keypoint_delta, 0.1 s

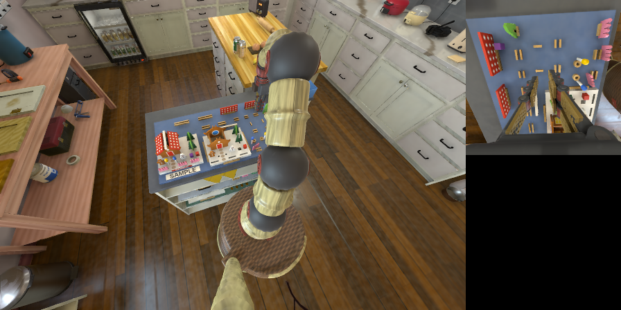R 148 663 707, 0 100 -1, 29 -1 -96, 23. Base. Camera 836, 0 87 50, 100 0 0

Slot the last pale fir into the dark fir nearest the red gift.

R534502545501500502501501502 B500500500
